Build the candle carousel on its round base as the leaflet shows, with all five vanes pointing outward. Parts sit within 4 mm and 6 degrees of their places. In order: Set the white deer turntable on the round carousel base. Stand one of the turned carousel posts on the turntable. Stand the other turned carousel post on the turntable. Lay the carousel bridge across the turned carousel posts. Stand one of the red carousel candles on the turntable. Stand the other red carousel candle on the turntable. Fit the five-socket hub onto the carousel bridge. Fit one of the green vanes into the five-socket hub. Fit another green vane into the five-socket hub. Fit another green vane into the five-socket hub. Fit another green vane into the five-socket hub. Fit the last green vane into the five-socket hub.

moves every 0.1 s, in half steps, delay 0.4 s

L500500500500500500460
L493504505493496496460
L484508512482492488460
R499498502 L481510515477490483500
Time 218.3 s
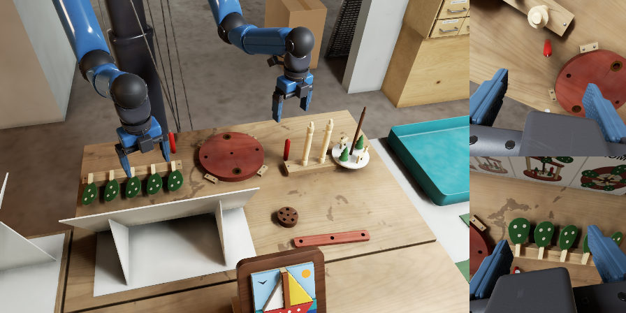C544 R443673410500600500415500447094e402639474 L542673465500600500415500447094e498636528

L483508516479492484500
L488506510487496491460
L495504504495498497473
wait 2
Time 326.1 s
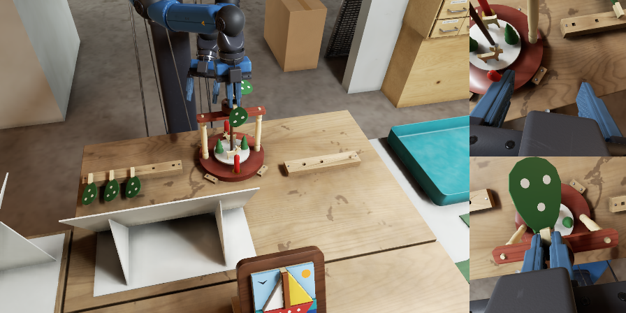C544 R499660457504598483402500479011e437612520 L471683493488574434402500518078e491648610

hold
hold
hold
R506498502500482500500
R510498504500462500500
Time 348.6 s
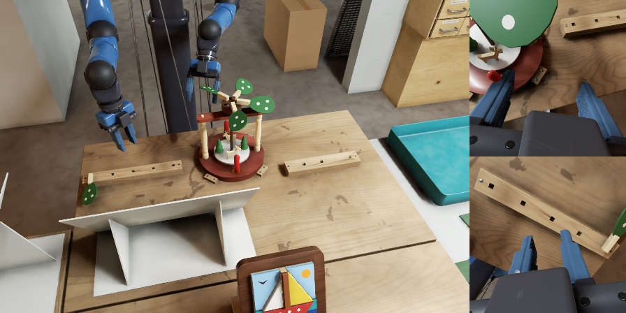C544 R417689444510599492433501426032e392641525 L471683493488574434402500518078e491648610

R445560475500536502500
R474550479500518502500
R496536484
R504518492
hold
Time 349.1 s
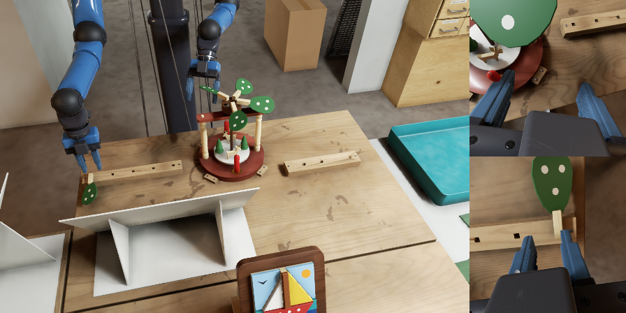C544 R390706436503599490403501475032e383640522 L471683493488574434402500518078e491648610

hold
R500498500
R500500500500500500468
hold
hold
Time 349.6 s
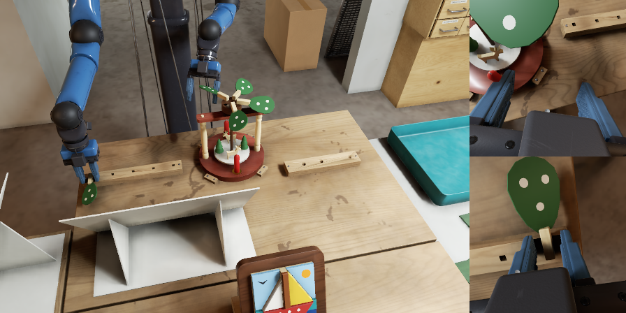C544 R388713433502599489402500480032e382637517 L471683493488574434402500518078e491648610

hold
hold
R500498500
hold
hold
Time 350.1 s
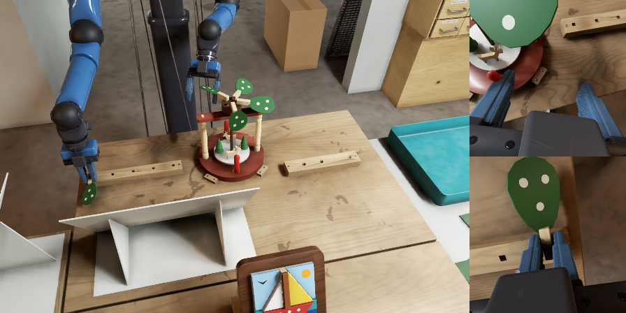C544 R388713433502599489402500480011e382637517 L471683493488574434402500518078e491648610

R500478500
R504454500500502500500
R522438507500508500500
R546434513500516500500
R574436520498526500500
R595442526498534500500
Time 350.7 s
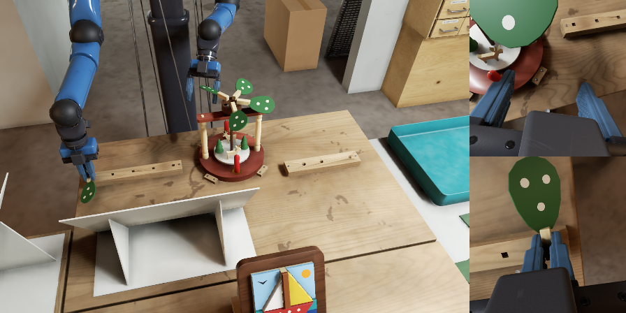C544 R388708433502599489402500480011e382637518 L471683493488575434402500518078e491648610

R605448528500536500500
R607448529500538500500
R605448528498538500500
R603450528498538498500
R605450528500538498500
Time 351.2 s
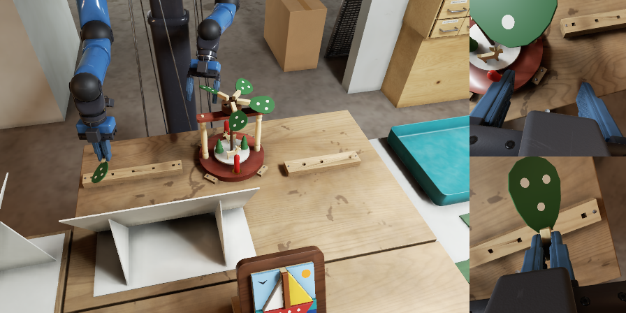C544 R409691439499599487400500506011e391640523 L471683493488574434402500518078e491648610

R605450530500538500500
R605450530498538502500
R605450528498538500500
R605448528500538500500
R605448528500538500500
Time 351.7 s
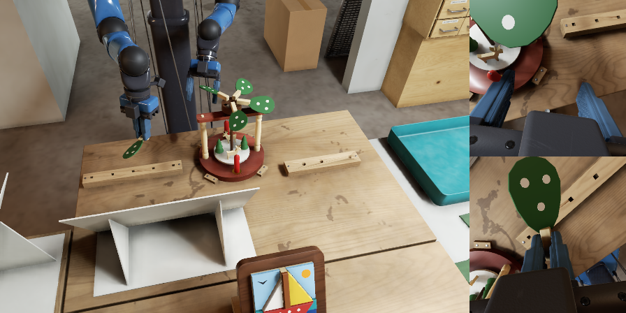C544 R436678446495599487408500539011e402637523 L471683493488574434402500518078e491648610

R605450530498536500500
R603452530498536502500
R597456528498534500500
R587462524498532500500
R566472518500524500500
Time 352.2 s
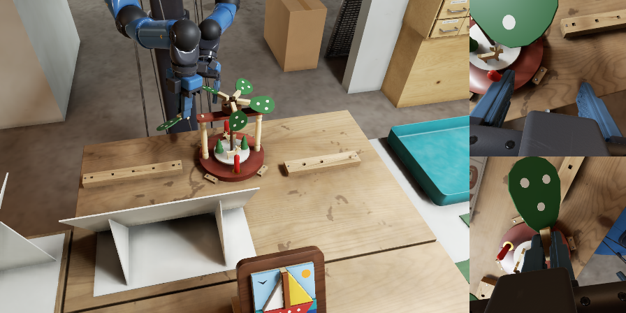C544 R468663455488599489430500572011e424624520 L471683493488574434402500518078e491648610

R542482513500514498500
R518492506500506498500
hold
hold
R500500500
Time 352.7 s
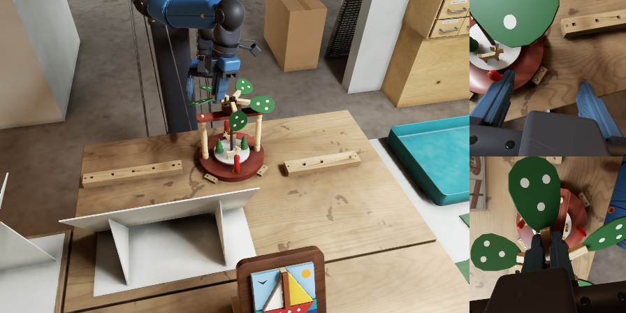C544 R489654461484598491450500587011e437609518 L472683493488574434402500518078e491648610

hold
hold
R500504500
R500508500
R500510502
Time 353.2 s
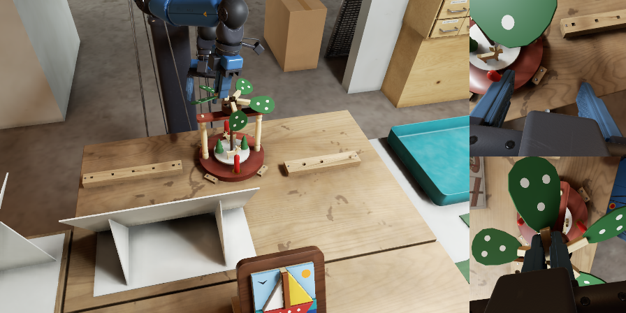C544 R490654461485599492451500587011e439607518 L471683493488574434402500518078e491648610

R500510502500498500500
R500510502
R500510502
R500508500
R500506500
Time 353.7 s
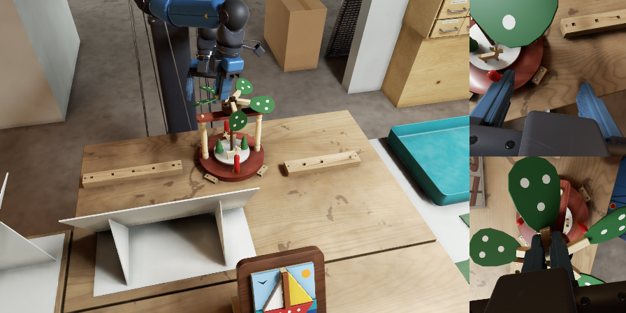C544 R490656461485598492451500587011e439607518 L471683493488574434402500518078e491648610

R500506500
R500508502
R500508502
R500510500
R498516500
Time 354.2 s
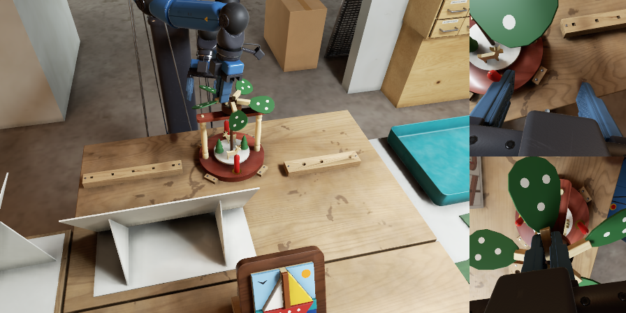C544 R490658461485598491450500587011e439608518 L471683493488574434402500518078e491648610

R498500500
R500498502
hold
R500500500
hold
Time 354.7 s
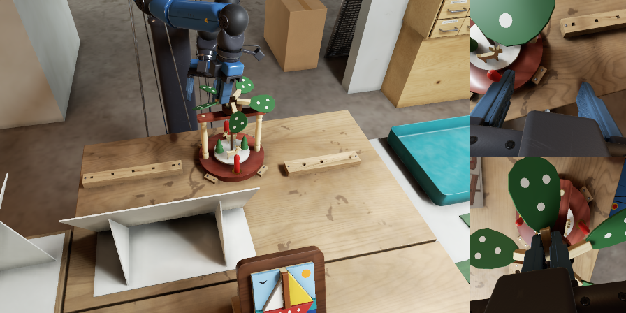C544 R490658462485599491450500587011e439608518 L471683494488574434402500518078e491648610

hold
R498502500500498500500
R496504500
R496506502
R498510502
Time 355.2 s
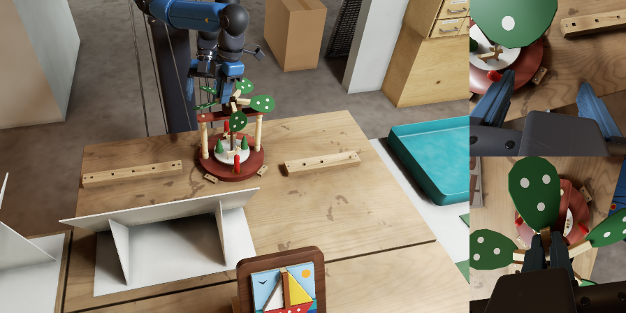C544 R490658462485598491450500587011e439608518 L471683493488574434402500518078e491648610

R500514500
R500500500500500500500
hold
hold
hold
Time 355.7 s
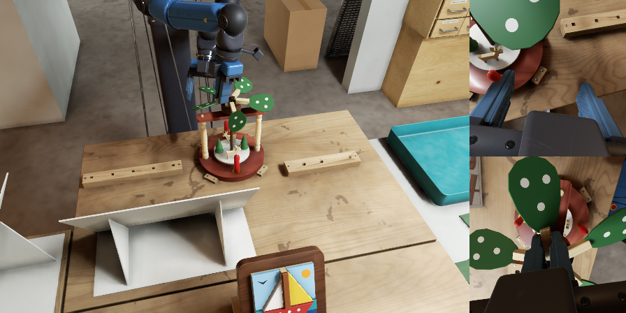C544 R490659462486599491450500586011e438609519 L471683493488574434402500518078e491648610

hold
hold
hold
R500488500
R500476500502500502500
